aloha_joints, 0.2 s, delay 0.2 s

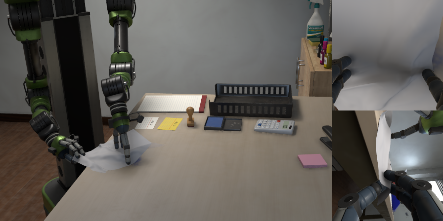R joints 15 -15 110 -152 53 142, 571 -239 6, 97 26 0, 0 0 100, 0, tips 0 -5 145, 12 3 147, -12 3 147. L joints -31 38 67 -12 -67 -162, 667 -107 16, 0 -1 -100, 97 -24 0, 113, tips 0 65 147, 12 -64 146, -12 -66 147. Torso joints 462. Camera 1964 -700 714, -80 48 -36, 53 84 -6
[-0.539, 0.671, 1.170, -0.202, -1.166, -2.831, 0.90, 0.000, 0.065, 0.147, 0.012, -0.064, 0.146, -0.012, -0.066, 0.147, 0.265, -0.259, 1.927, -2.648, 0.930, 2.471, 0.00, 0.000, -0.005, 0.145, 0.012, 0.003, 0.147, -0.012, 0.003, 0.147, 0.462]

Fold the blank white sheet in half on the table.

[-0.553, 0.678, 1.151, -0.277, -1.193, -2.712, 0.90, 0.000, 0.066, 0.146, 0.012, -0.063, 0.147, -0.012, -0.066, 0.146, 0.343, -0.190, 1.866, -2.537, 1.024, 2.306, 0.00, 0.000, 0.010, 0.137, 0.012, -0.011, 0.140, -0.012, -0.010, 0.141, 0.462]
